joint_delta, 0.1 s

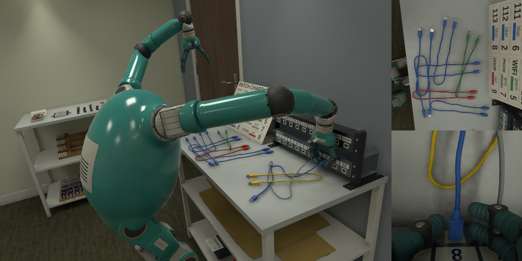R joints 108 79 -106 71 116 -62 -78, 583 -444 857, 11 8 -99, 7 99 9, 22, tips 0 -20 145, 12 19 146, -12 19 147. L joints 146 71 -80 92 -64 111 40, 457 206 1235, 17 5 -98, 95 -27 15, 126, tips 0 75 145, 12 -74 147, -12 -74 147. Torso joints 424. Base. Camera -340 -1006 1413, 49 80 -35, 82 -56 -11

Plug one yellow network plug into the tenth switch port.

R514517503521492488505503t500498500i500502500m500502500 L500501500501500500501500 B500500500
